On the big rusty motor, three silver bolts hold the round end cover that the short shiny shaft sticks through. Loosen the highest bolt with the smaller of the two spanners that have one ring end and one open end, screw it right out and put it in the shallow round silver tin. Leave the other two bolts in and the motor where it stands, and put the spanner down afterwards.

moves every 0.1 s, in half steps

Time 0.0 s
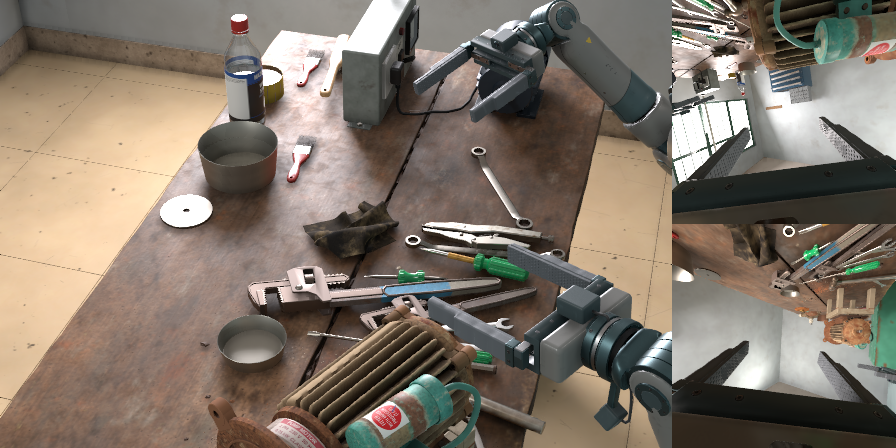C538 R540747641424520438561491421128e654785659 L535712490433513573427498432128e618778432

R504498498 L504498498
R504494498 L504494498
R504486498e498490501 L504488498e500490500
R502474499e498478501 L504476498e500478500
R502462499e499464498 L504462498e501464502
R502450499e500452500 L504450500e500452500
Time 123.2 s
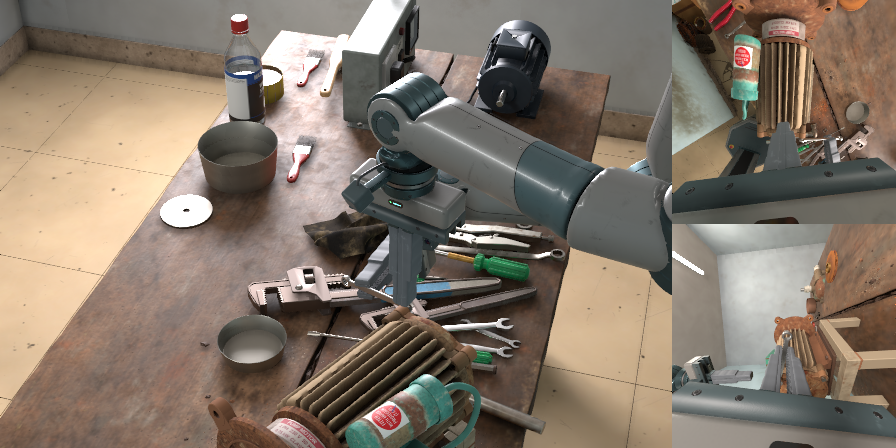C538 R504754534452495412517597485009e622763595 L516727498500600500418500557000e585662447

R503456497532498538500e479496518
R507456495531498537500e481496517
R508456492531498537500e481496517
R509458492531498537500e483494521
R510458489533496536500e483494521
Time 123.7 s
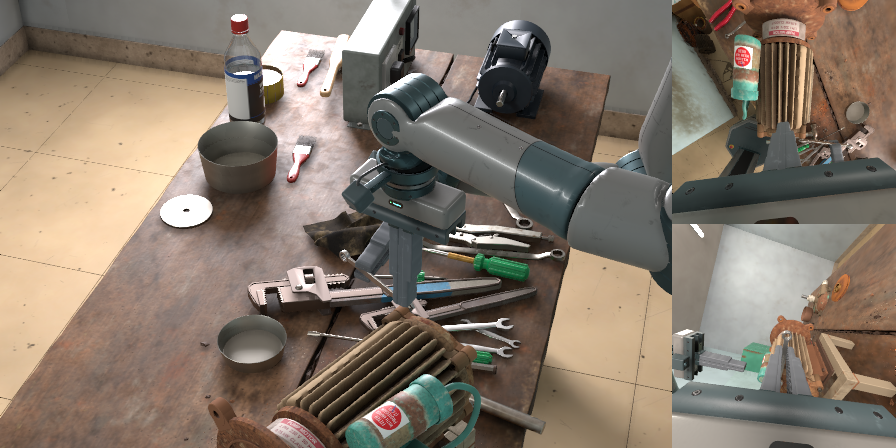C538 R503746534452505412489599512009e619762600 L516727498500600500418500557000e585662447

R514460487533496536500
R516460487533496536500
R517462484533498536500
R519464483533498536500
R521466482533496536500
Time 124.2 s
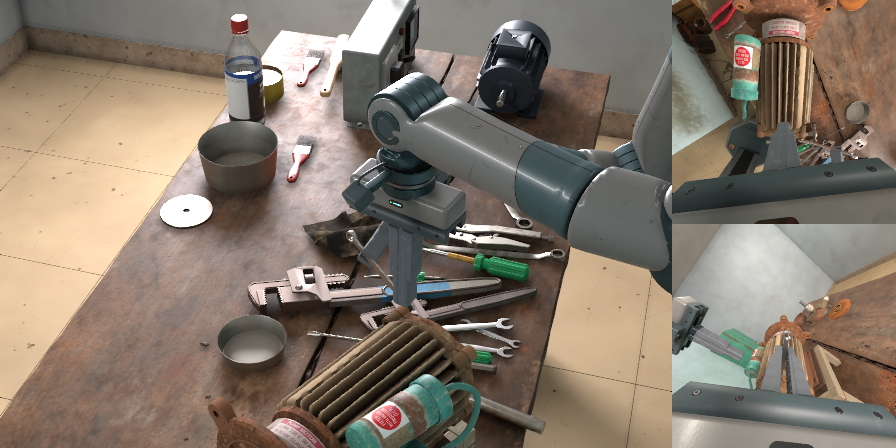C538 R505739532449515415465586536009e617761604 L516727498500600500418500557000e585662447

R522468480533496536500
R524470479532496534500
R524470479532498534500e493498503
R525472478533498536500e496500500
R526474475533496536500e495500498
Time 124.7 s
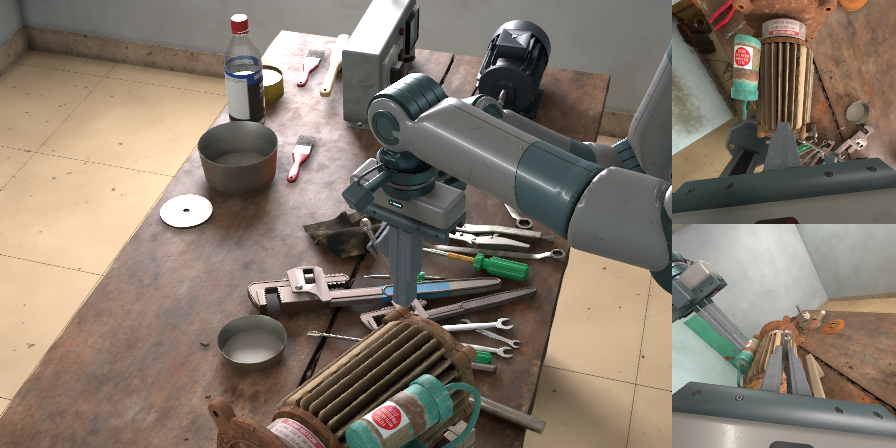C538 R508733529445522419447566553009e616760606 L516727498500600500418500557000e585662447

R528478475533496536500e496500500
R528480475533496536500
R530482474533498536500
R530484474535498535500
R531488471534498533500
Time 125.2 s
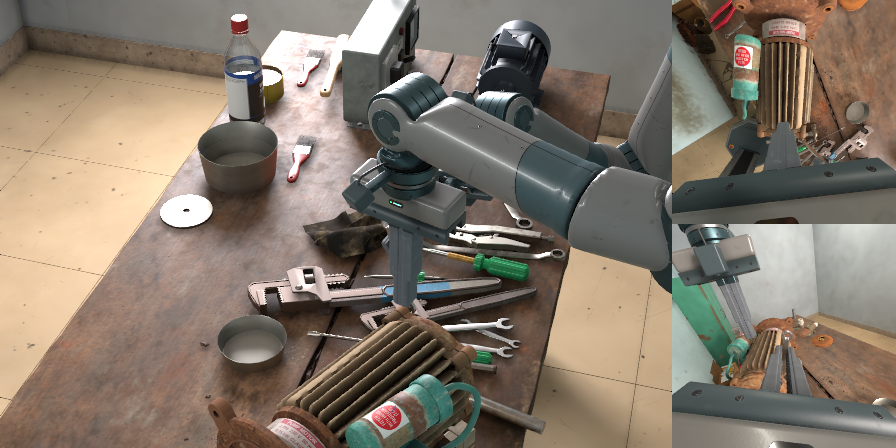C538 R514729524439527426433532567009e617761605 L516727498500600500418500557000e585662447

R531490471534498533500
R531492471535498535500
R532496473535498535500
R532498473535496535500e517504488
R532500473535496535500e519504488
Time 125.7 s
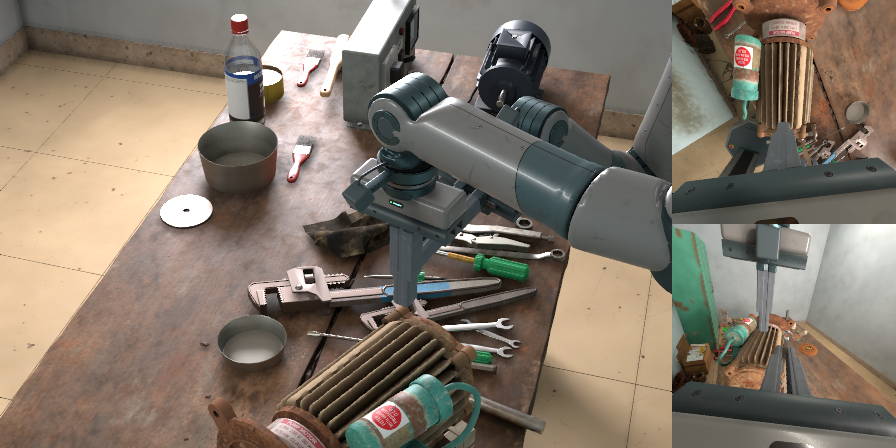C538 R519728519432528432429497570009e620762602 L516727498500600500418500557000e585662447

R530504474535498535500e521504489
R530506474535498535500e522504490
R530508474535498535500e525504493
R530512474535498535500
R528514475537498534500
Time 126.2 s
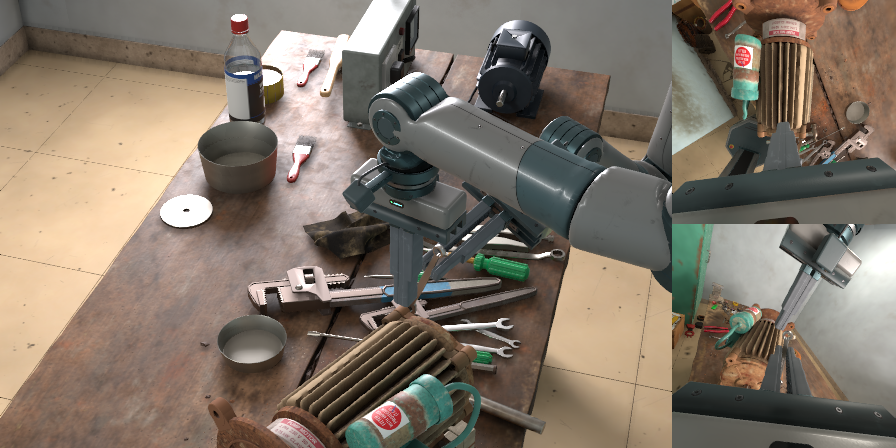C538 R525729513425525439434462565009e626763600 L516727498500600500418500557000e585662447

R526516475537498534500
R525518476537498534500
R525522478537500534500
R524524479537500534500
R522526480537500534500
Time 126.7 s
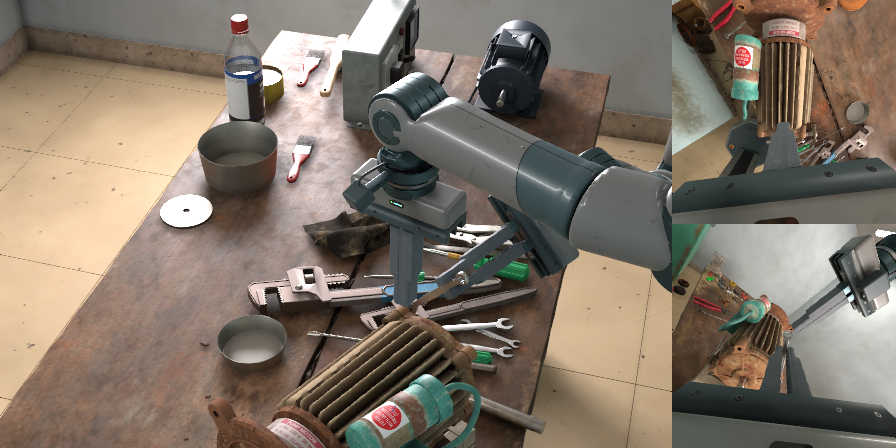C538 R529733509419520445448432552009e634763599 L516727498500600500418500557000e585662448

R521528482537500534500
R519528483537500534500
R518530486537500534500
R514532487537500534500
R513532490537500534500
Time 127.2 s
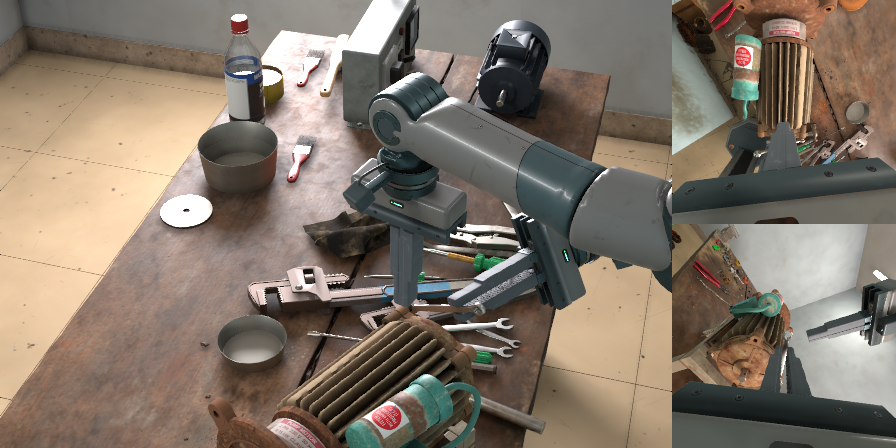C538 R533739505415512449468411532009e642763599 L516727498500600500418500557000e585662448

R511534491537500534500
R508534494537500534500
R507534495537500534500
R506532498533500531500
R504528498529500527500
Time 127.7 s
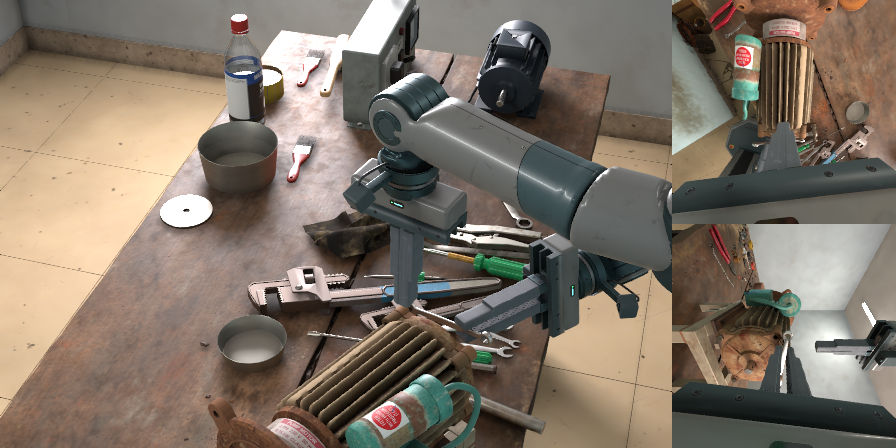C538 R534746504413503450492401509009e649762599 L516727498500600500418500557000e585662448

R501522502522502521500
R501514502515502515500
R501502502503502503500
R503492501494502492500
R506486498490502487500
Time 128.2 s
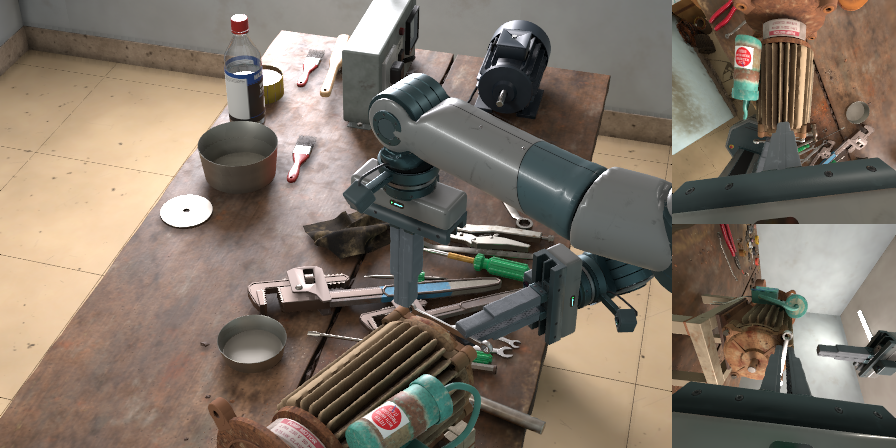C538 R534748504413502451496400504009e652761597 L516727498500600500418500557000e585662448

R510488493489500490500
R516490487
R520494485
R516496487
R510498493500500500500
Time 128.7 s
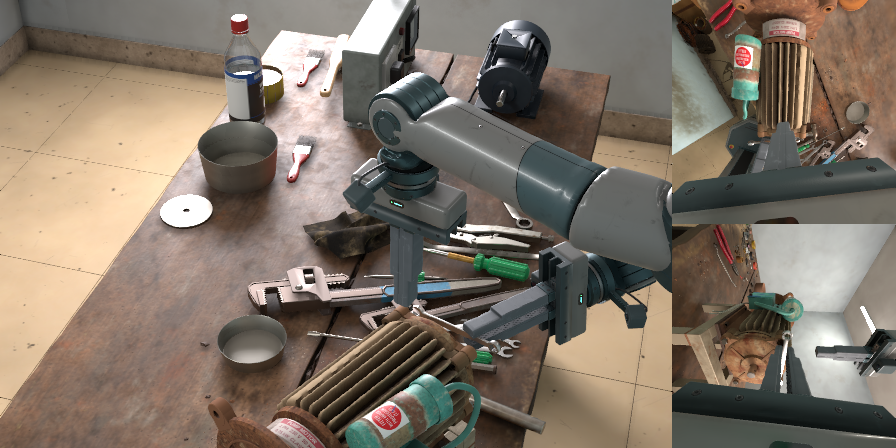C538 R537747501413503451492401508009e653761596 L516727498500600500418500557000e585662448

hold
hold
R502498499
hold
R505490502493500494500
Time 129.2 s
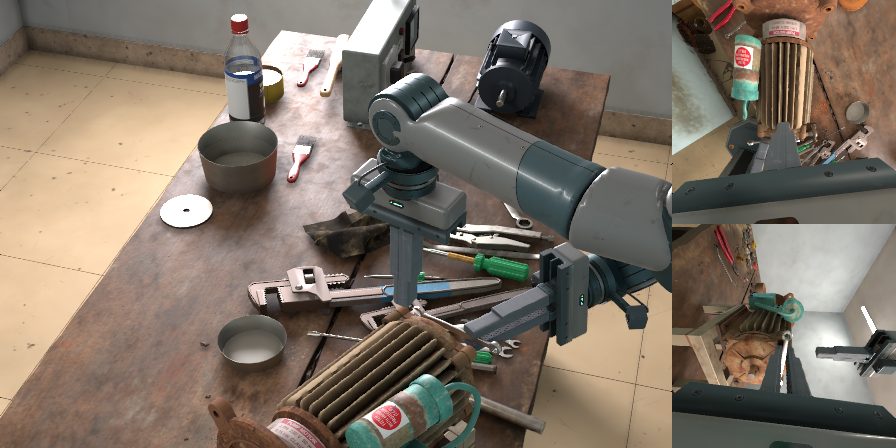C538 R537747501413503451492401508009e653761595 L516727498500600500418500557000e585662448

R511476506484498483500
R510456513467498469500
R499440518451498454500
R481426526434500435500
R464416538418500418500
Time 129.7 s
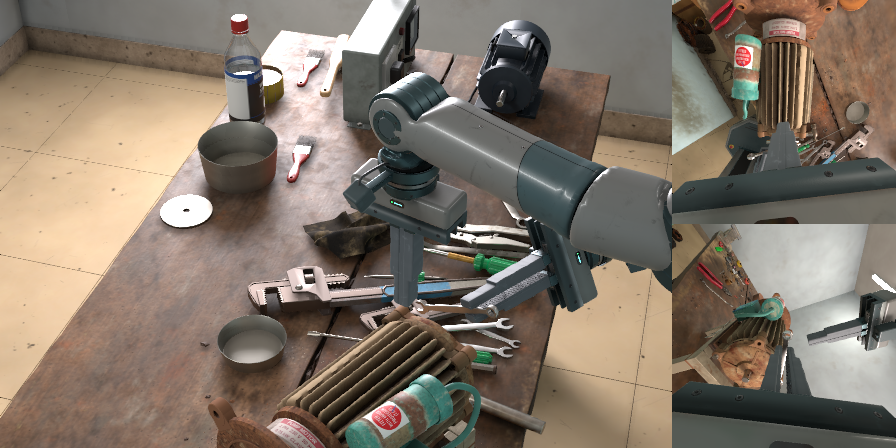C538 R535737505416514448463415538009e646762598 L516727498500600500418500557000e585662448

R452418549409498407500
R440426559406498404500
R434442568406498404500e379494513
R428462575406498404500e399490524
R425486578404498404500e423486534
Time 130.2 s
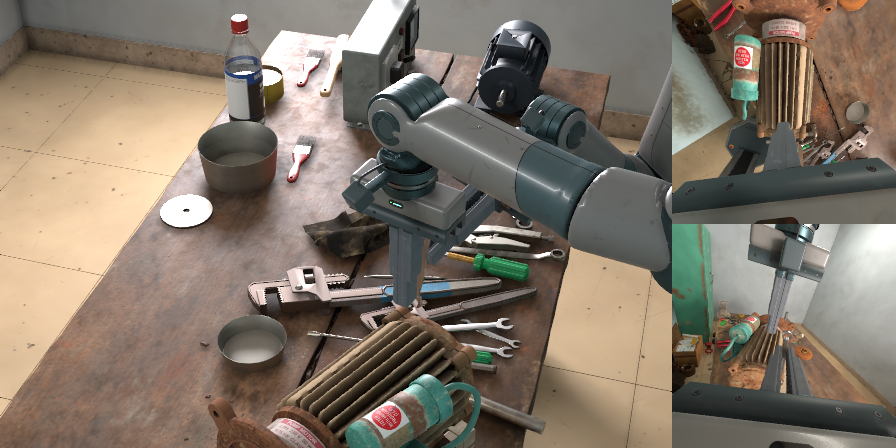C538 R521725519433528432428497570009e622762600 L516727498500600500418500557000e585662447

R422510582403500403500e447488534
R423532579400502402500e470492522
R430556574400502400500e488496503
R440576563400502400500e501502482
R454594549400502400500e509508461
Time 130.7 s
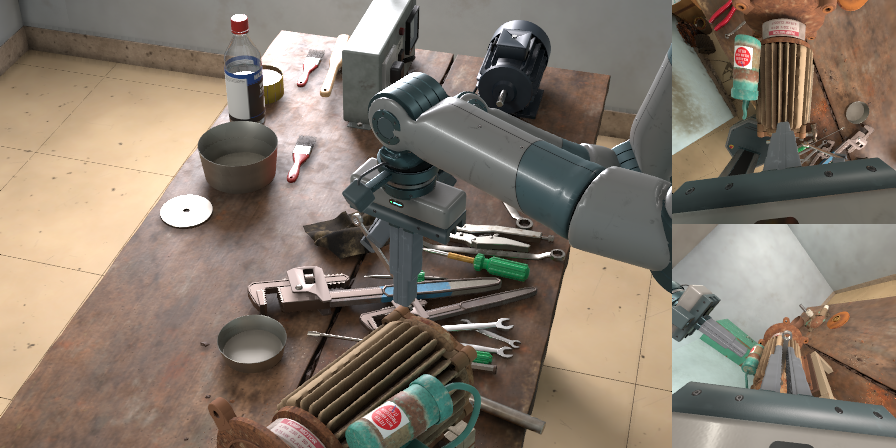C538 R505736534450515415461584537009e616761605 L516727498500600500418500557000e585662447

R469606533399502398500e515510445
R487616516399502398500e522512431
R506618498401502399500e529512422
R524616479401502399500e540510413
R538606466406500404500e547508412
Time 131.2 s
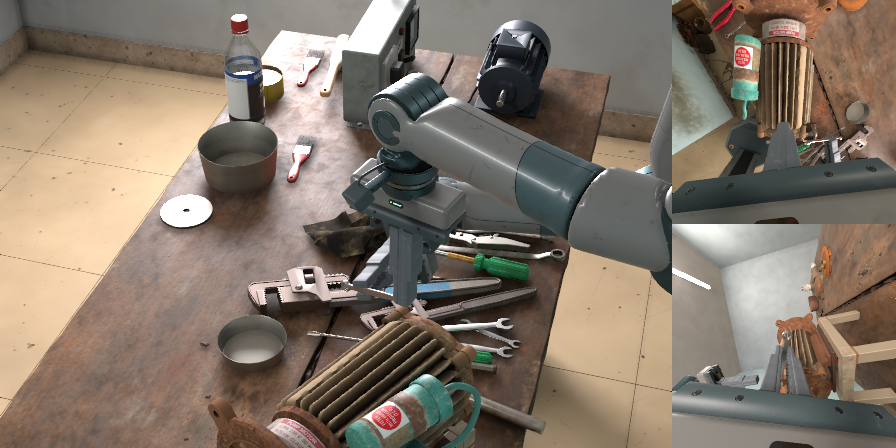C538 R504760536450487414533589467009e622763591 L516727498500600500418500557000e585662447

R545588458414500413500
R547566458429500426500
R540544463445500443500
R530526469463500460500
R515512478480500478500
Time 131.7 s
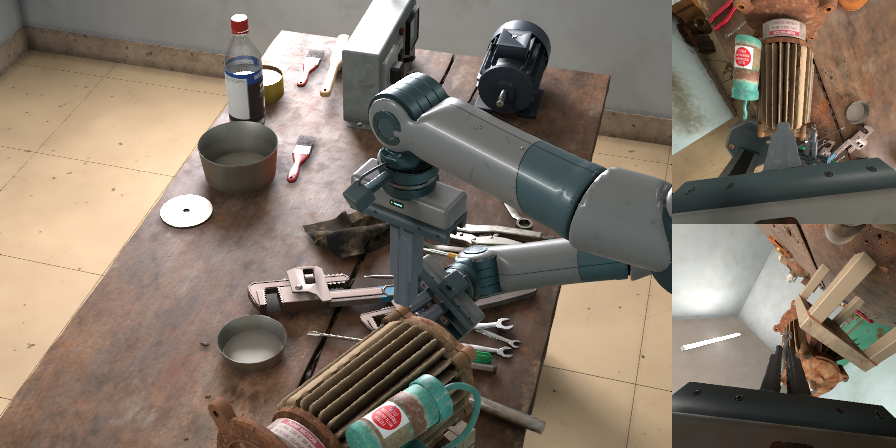C538 R512772528441475423565543437009e633764576 L516727498500600500418500557000e585662447

R504504483492500491500
R497498488
R496496491
hold
hold
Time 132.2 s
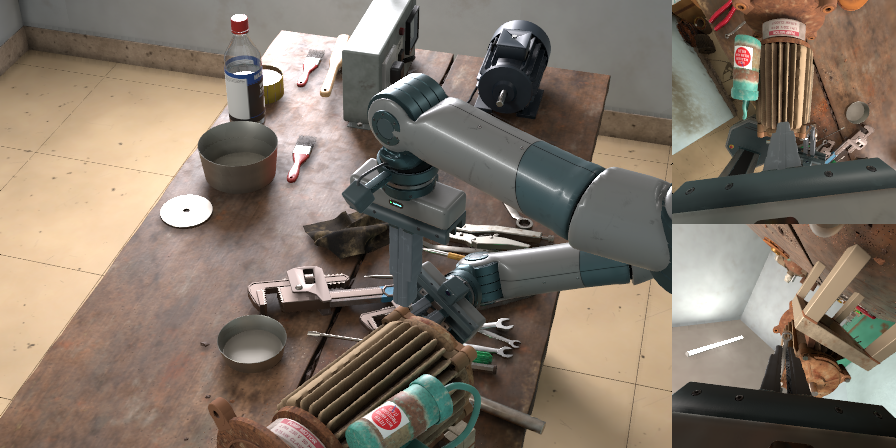C538 R511772526440475424566540436009e633763574 L516727498500600500418500557000e585662448

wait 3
R505492496498498501500
R508486492
R509482492
R511482491
R511482491
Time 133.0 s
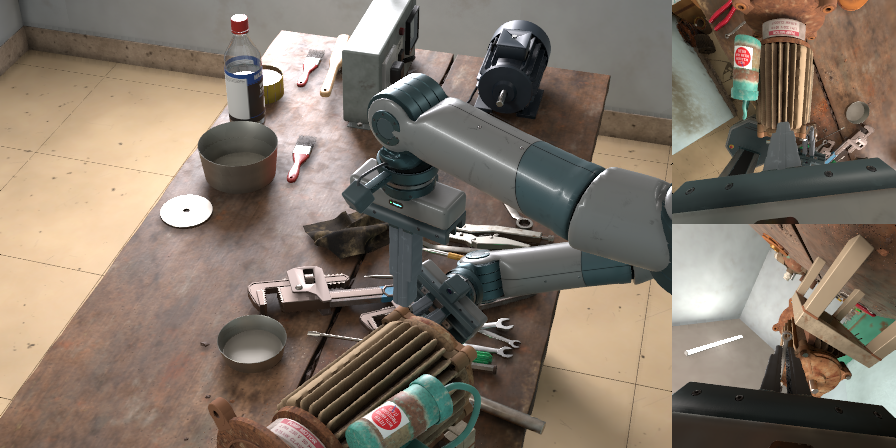C538 R512770525441475423566540436009e634763574 L516727498500600500418500557000e585662447

R508486494
R504488498502500504500
R499488503507500510500
R494486507513500516500
R491482510519500522500
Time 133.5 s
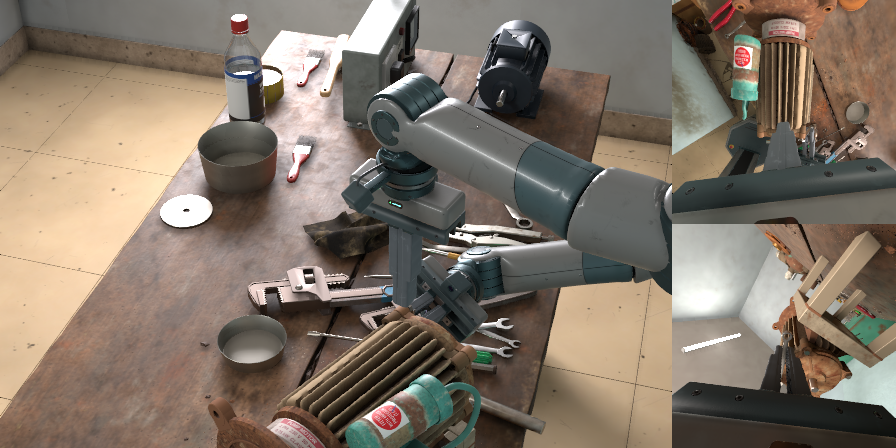C538 R512769525441475423565543437009e634764575 L516727498500600500418500557000e585662447

R490478511525500526500
R485474515530500533500
R483470516533498536500
R485468515532498538500
R487466515534500538500
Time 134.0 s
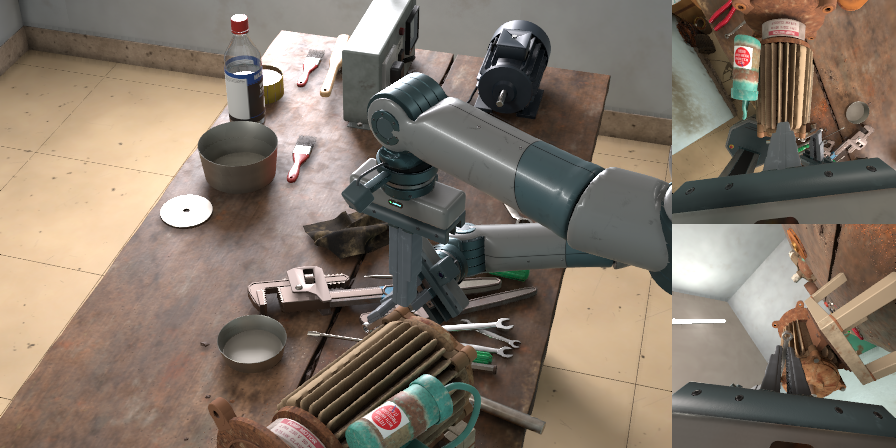C538 R508765529447481418552569450009e629764581 L516727498500600500418500557000e585662447

R488460512534500538500
R490458511534500538500
R491458508532498538500
R493458505531498537500
R495458504531498537500
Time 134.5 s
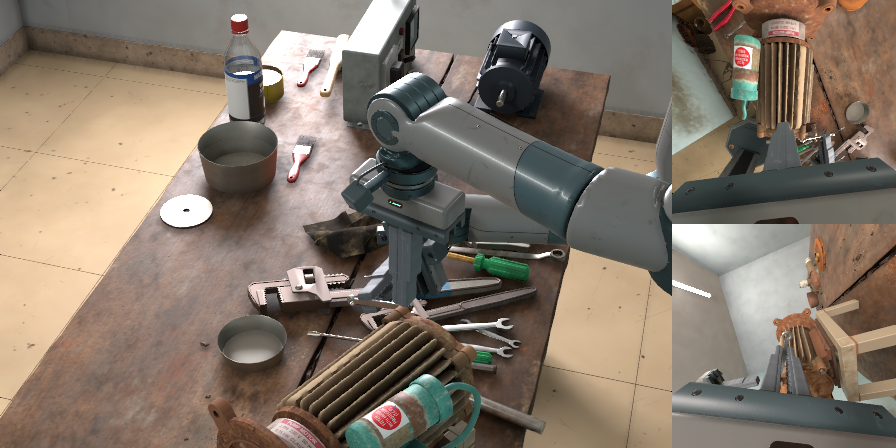C538 R505760532450488414534589468009e624764588 L516727498500600500418500557000e585662447

R497456503531498537500
R498456501531498537500
R502456499531498537500e479496518
R504456498531498537500
R505456496533498536500
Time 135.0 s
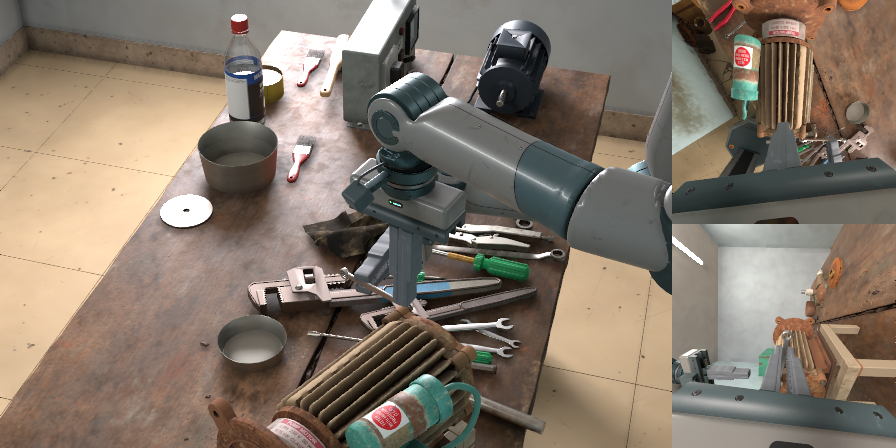C538 R503751534452499412507600495009e621763594 L516727498500600500418500557000e585662447

R508456494533498536500
R509458492531498537500
R511458491531498537500
R512460488531496537500
R514460487533496536500
